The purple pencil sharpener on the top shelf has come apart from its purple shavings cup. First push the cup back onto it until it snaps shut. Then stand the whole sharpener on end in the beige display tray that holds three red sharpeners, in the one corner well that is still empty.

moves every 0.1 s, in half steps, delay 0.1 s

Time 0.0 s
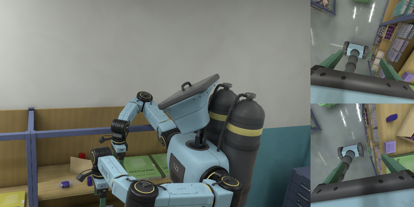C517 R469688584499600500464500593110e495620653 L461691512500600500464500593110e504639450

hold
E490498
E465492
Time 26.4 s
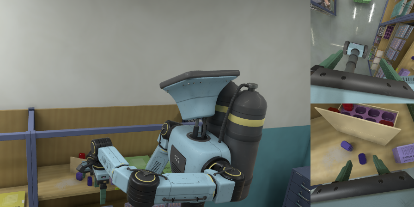C517 R429726615481586548593500536062e507710580 L461681511500600500464500593110e504629450

R492540516
R496522510
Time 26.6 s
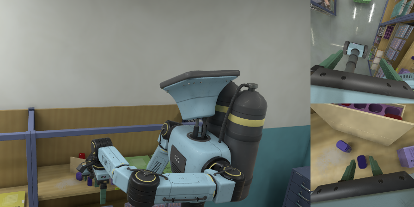C517 R428733617481586548593500536039e508711581 L461681512500600500464500593110e504629450

hold
hold
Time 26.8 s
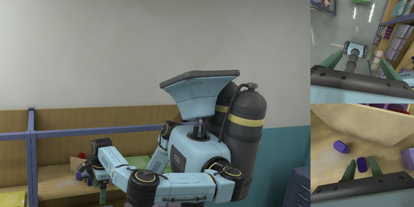C517 R427735618482586548593500536039e509711582 L461681511500600500464500593110e504629450

R500498500500498500475
hold
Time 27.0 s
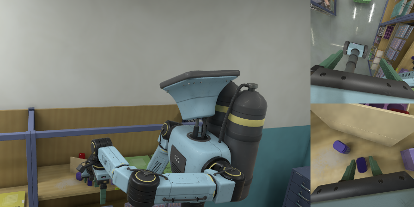C517 R428735618481586548593500536039e509711582 L461681511500600500464500593110e504629450

hold
hold
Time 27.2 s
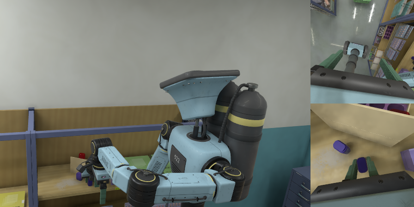C517 R427735618481586548593500537026e509711582 L461681511500600500464500593110e504629450

R498496499
R493478503500494500500
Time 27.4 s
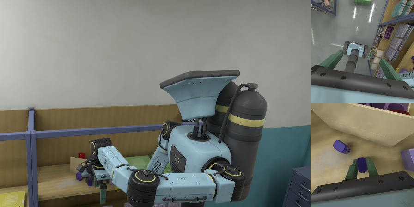C517 R428735618481586548593500537026e509711582 L461681511500600500464500593110e504629450

R487458506500486500500
R480454509500476500500
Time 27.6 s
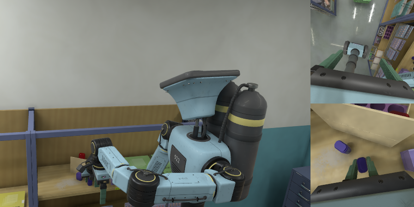C517 R427733618480586548592500539026e508711582 L461681511500600500464500593110e504629450

R474460512500468500500
R470466514500464500500
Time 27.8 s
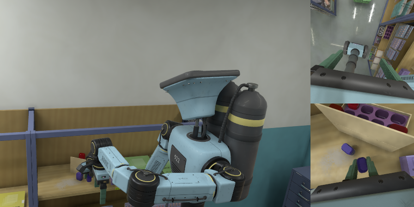C517 R425728619476586546589500546026e507710584 L461681511500600500464500593110e504629450

R468470513500462500500
R468474513500462500500e490494543
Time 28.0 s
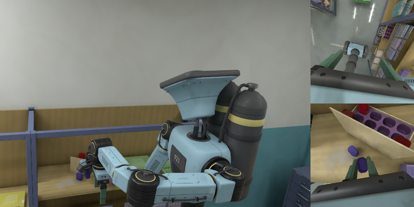C517 R422724621470586542582500558026e505710588 L461681511500600500464500593110e504629450

R468480513500462500500
R468486513500462500500
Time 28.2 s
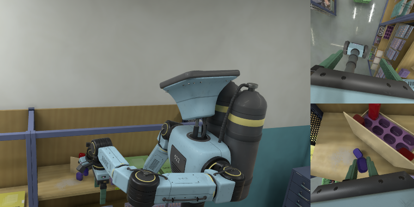C517 R418721622465586538572500569026e504709592 L461681511500600500464500593110e504629450

R470488514500462500500
R471488512499460502500
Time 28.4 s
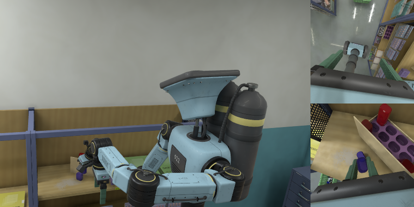C517 R415720624460586532562499579026e502708596 L461681512500600500464500593110e504629450

R472488511499464502500
R484494507500478500500
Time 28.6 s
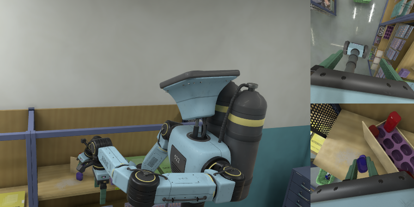C517 R411718625455586526549500587026e501707600 L461681511500600500464500593110e504629450

hold
R500500500
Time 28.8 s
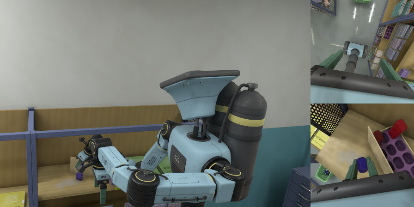C517 R409717626453586521540500591026e501706603 L461681512500600500464500593110e504629450

hold
R500502500
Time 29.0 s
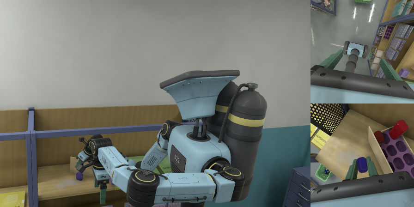C517 R409717626453586521540500592026e501706603 L461681511500600500464500593110e504629450

R499518502
R498532503
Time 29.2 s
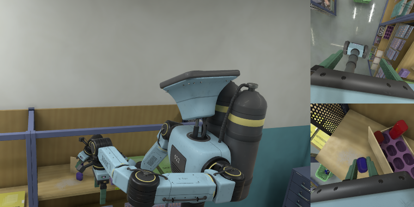C517 R409718626453586521540500592026e501706603 L461681511500600500464500593110e504629450

R498530503
R499520502
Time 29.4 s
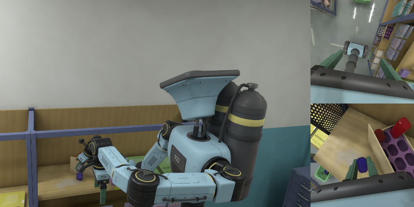C517 R409721626453586521540499592026e502707603 L461681511500600500464500593110e504629450

R500516500
R500514500
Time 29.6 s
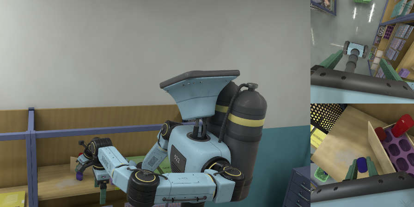C517 R409723627453586521540500592026e502707603 L461681512500600500464500593110e504629450

R500512500
R500514500
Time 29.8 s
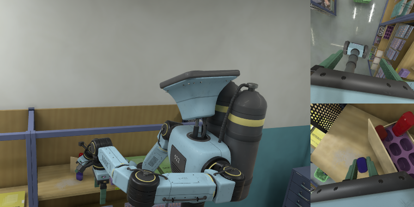C517 R409725626453586521540500592026e503707603 L461681511500600500464500593110e504629450

R502518501
R502522501
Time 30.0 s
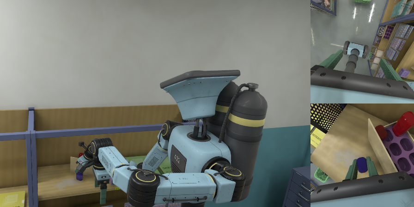C517 R409725626452585521540500592026e503707603 L461681511500600500464500593110e504629450

R500524500
R499516502
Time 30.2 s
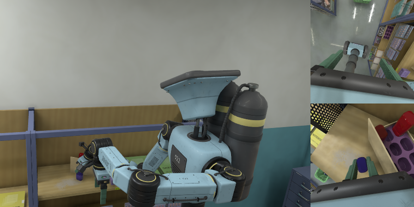C517 R409725626452585521540500592026e503708603 L461681511500600500464500593110e504629450

R499502502
R500486500
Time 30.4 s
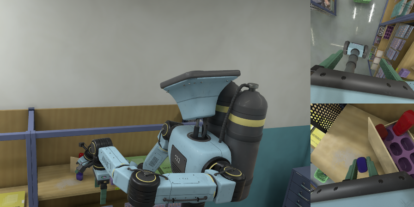C517 R409726626452585521540500592026e504708602 L461681511500600500464500593110e504629450

R500470500
R500462500
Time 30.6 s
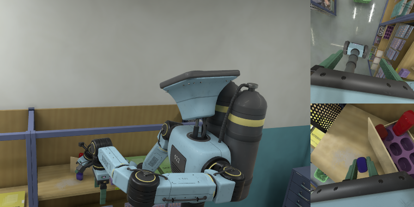C517 R409725626453586521540500592026e503707603 L461681512500600500464500593110e504629450

R503476499
R500490500
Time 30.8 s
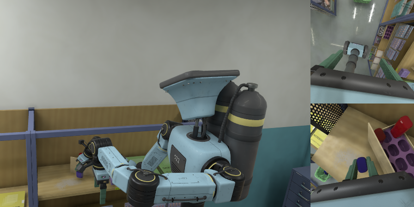C517 R409721626453586521540500592026e502707603 L461681511500600500464500593110e504629450

hold
hold
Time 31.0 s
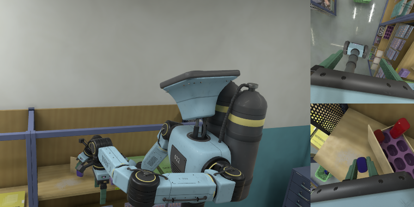C517 R409720626453586521540500592026e501706603 L461681511500600500464500593110e504629450

hold
R499464506501488503500
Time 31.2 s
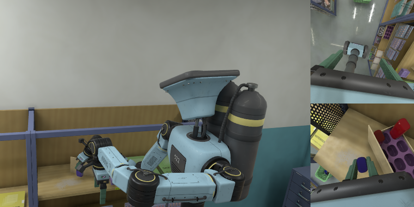C517 R409720627453586521540500592026e501706603 L461681512500600500464500593110e504629450

R496430514501474506500
R499414521502472508500
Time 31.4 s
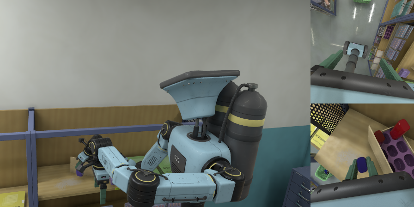C517 R409717627451585520537499593026e501706604 L461681511500600500464500593110e504629450

R505416522502476508500
R516420527501480506500
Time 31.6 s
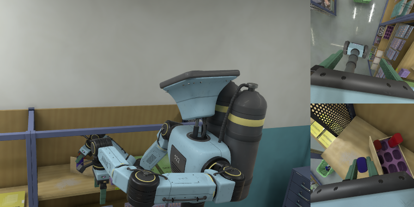C517 R409708629447584515527500596026e499704609 L461681512500600500464500593110e504629450

R526434533501486503500
R540458542500492500500
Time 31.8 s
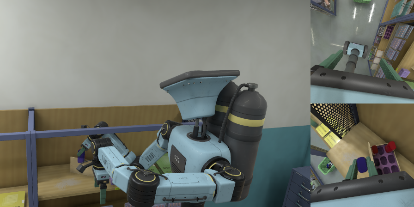C517 R410699632444582511519500598026e497702613 L461681511500600500464500593110e504629450

R551484546500496500500
R558510551500500500500
